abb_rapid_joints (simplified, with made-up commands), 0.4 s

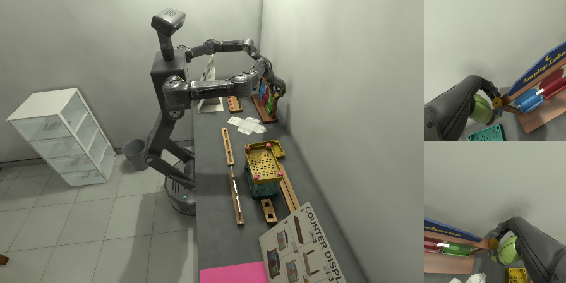R joints 94 12 -98 74 60 -78 83, 616 -30 206, -1 0 -100, 96 -27 -1, 20, tips 14 29 124, 23 64 125, 6 65 125, -10 40 58, -21 40 53. L joints 75 48 -68 89 57 -70 39, 607 268 208, 0 0 -100, -100 2 0, 19, tips 16 -30 124, 24 -63 125, 6 -64 125, -9 -40 58, -21 -40 53. Torso joints 452. Base. Camera 188 -1118 925, 1 72 -69, 99 -9 -8
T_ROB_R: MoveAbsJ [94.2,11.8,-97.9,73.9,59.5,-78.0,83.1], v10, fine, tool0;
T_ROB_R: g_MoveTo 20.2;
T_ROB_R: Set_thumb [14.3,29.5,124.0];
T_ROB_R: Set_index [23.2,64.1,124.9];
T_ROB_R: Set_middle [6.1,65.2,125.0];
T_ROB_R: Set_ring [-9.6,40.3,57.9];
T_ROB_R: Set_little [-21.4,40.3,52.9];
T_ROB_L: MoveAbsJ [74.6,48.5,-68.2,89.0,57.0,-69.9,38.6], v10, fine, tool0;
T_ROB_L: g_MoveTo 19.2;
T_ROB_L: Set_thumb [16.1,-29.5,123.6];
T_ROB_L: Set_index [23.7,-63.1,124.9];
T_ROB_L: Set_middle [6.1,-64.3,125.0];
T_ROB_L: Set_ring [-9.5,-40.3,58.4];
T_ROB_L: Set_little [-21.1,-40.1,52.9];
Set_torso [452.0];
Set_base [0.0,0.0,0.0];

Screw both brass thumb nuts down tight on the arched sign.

T_ROB_R: MoveAbsJ [92.2,-2.8,-96.1,52.4,60.4,-97.6,106.0], v300, fine, tool0;
T_ROB_R: g_MoveTo 5.0;
T_ROB_R: Set_thumb [15.9,36.9,122.5];
T_ROB_R: Set_index [23.2,61.1,123.9];
T_ROB_R: Set_middle [6.0,60.1,123.4];
T_ROB_R: Set_ring [-9.7,41.2,56.6];
T_ROB_R: Set_little [-21.2,40.8,51.8];
T_ROB_L: MoveAbsJ [73.3,48.1,-63.3,75.8,85.0,-64.4,-15.4], v150, fine, tool0;
T_ROB_L: g_MoveTo 4.5;
T_ROB_L: Set_thumb [15.5,-36.9,122.2];
T_ROB_L: Set_index [23.2,-59.1,124.1];
T_ROB_L: Set_middle [6.2,-60.3,124.0];
T_ROB_L: Set_ring [-10.0,-41.8,56.3];
T_ROB_L: Set_little [-21.1,-41.1,51.2];
Set_base [-0.1,0.0,0.0];
